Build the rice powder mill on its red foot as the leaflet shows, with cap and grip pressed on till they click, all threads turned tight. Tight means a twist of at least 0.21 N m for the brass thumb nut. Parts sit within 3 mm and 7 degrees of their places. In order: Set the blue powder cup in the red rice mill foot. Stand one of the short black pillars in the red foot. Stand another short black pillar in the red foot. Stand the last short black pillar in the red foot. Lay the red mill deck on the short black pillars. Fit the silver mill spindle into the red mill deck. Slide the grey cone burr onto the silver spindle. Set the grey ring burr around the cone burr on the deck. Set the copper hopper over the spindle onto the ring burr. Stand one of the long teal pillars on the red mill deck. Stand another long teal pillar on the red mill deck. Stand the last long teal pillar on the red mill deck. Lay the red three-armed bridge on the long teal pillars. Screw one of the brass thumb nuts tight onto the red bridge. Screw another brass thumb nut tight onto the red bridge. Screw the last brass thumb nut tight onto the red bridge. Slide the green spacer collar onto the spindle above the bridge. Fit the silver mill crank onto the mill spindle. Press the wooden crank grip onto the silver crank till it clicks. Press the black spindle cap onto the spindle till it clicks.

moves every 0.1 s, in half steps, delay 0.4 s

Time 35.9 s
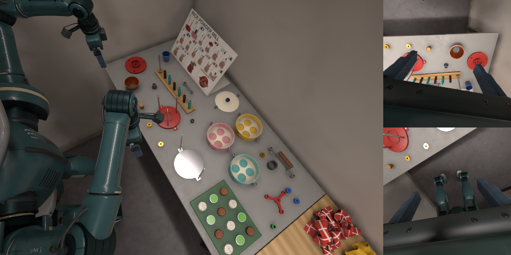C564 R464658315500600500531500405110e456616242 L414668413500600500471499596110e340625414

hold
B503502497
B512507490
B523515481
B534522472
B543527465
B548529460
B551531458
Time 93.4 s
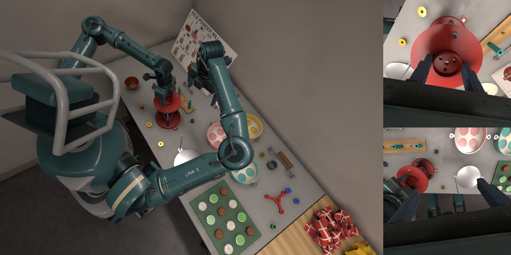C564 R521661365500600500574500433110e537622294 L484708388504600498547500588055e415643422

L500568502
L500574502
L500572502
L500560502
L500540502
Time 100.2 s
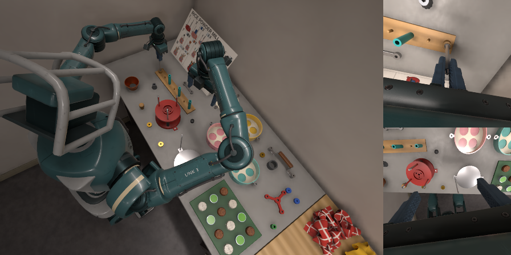C564 R521661365500600500574500433110e537622294 L469722467500600501440499580009e407657426

L501452496e496470499
L505444479500508500500e488468500
L508452460500516500500e484472503
L513464433498528500500e478474502
L518472410500536500500e478474502
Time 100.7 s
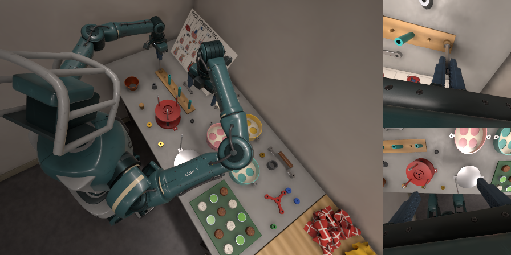C564 R521661366500600500574500433110e537622294 L469718467500600501440499580008e407654426

L520476398500540500500e480476499
L522474397498542500500
L522474395498542500500
L522474395500542500500
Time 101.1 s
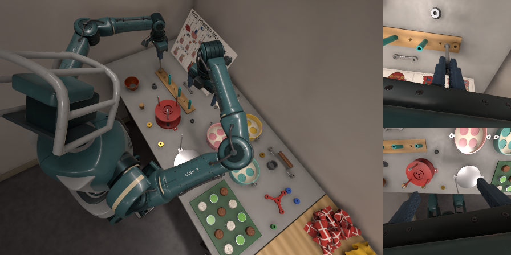C564 R521661365500600500574500432110e537622294 L471710454500600501457499590008e402648426

L522474395500542500500
L522474395498542500500e523476490
L522476395498542500500
L522476397500542500500
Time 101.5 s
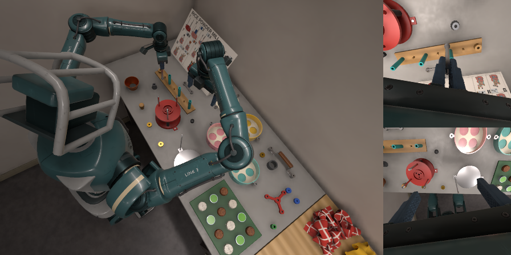C564 R521661365500600500574500433110e537622294 L476704432500600502486498599008e401644425

L522476397500542500500
L522476397498540500500
L518484410498536500500e542484481
L515496429500530500500
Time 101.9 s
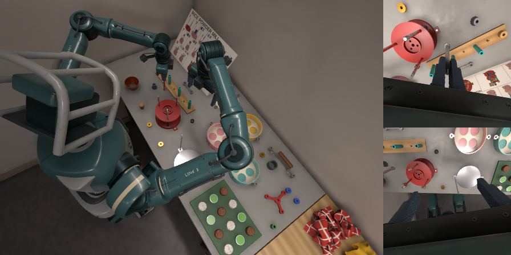C564 R521661365500600500574500433110e537622294 L480699409500600502518498598008e407639423

L509516456500518500500
L505530479500508500500
L501522494
L500508498
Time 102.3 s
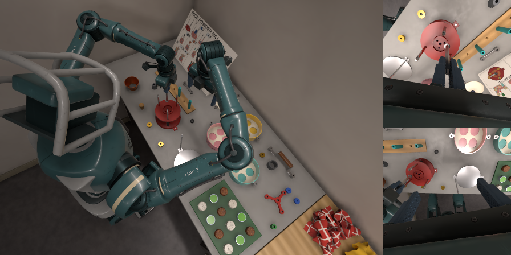C564 R521661365500600500574500433110e537622294 L484696390500600502543499590008e415636419

hold
hold
L499510508491500497500
L496518515485500494500
